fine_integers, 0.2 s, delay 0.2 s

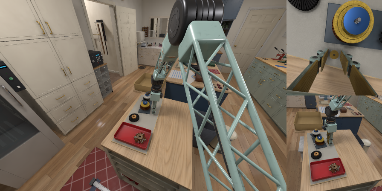R 739 398 36, 0 0 -100, 98 18 0, 44. Camera 61 243 719, 75 30 -59, 37 -93 0
73934,39764,3589,-20066,-24137,-3,4383

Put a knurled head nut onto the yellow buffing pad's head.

73936,39763,3589,-20066,-24137,-3,1982
